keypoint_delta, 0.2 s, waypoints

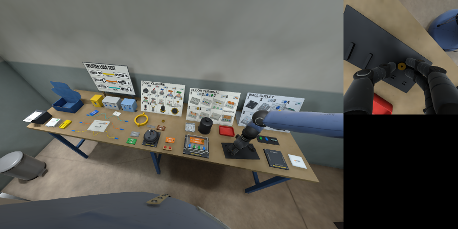R 469 822 383, 1 100 0, -88 1 -47, 23, tips 0 -24 177, 15 22 178, -15 22 178. Base. Camera 850, 0 74 68, 100 1 0

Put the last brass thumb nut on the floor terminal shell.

R500502500492499495509499504t500505500i500496500m500496500 B500500500
